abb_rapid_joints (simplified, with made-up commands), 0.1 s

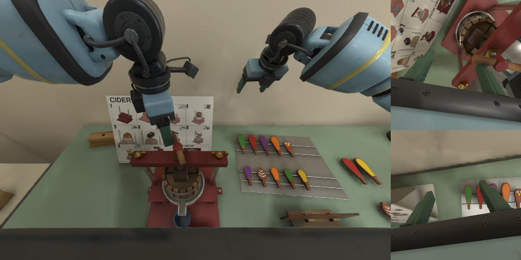R joints 117 39 -79 91 -105 88 47, 617 -210 292, 41 3 -91, 7 -100 0, 80. L joints 131 28 -87 111 -70 95 15, 400 81 305, 0 1 -100, -94 -35 0, 76. Torso joints 442. Base. Head 0 48. Camera 172 1 553, 67 0 -74, 0 -100 0
T_ROB_R: MoveAbsJ [116.9,38.7,-78.6,91.3,-104.5,87.7,47.4], v10, fine, tool0;
T_ROB_R: g_MoveTo 80.0;
T_ROB_L: MoveAbsJ [131.3,27.6,-87.2,111.1,-70.1,95.1,15.5], v10, fine, tool0;
T_ROB_L: g_MoveTo 76.1;
Set_torso [441.9];
Set_base [0.0,0.0,0.0];
Set_head [-0.1,47.9];

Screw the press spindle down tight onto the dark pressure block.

T_ROB_L: MoveAbsJ [131.3,22.7,-87.9,106.3,-71.1,94.3,19.9], v200, fine, tool0;
T_ROB_L: g_MoveTo 76.0;
Set_base [0.1,0.0,0.0];
